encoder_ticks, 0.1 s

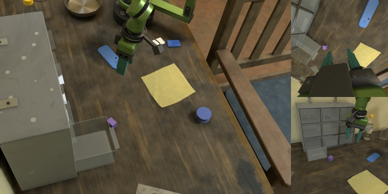R joints -24 15 3 102 -28 70 98, 381 159 175, 12 -8 -99, -99 -7 -11, 48. Camera 1041 468 1061, -54 -18 -82, -45 89 10
1772,2223,2078,3206,1724,2843,3165,48

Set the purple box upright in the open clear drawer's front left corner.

1775,2246,2089,3196,1707,2813,3089,48
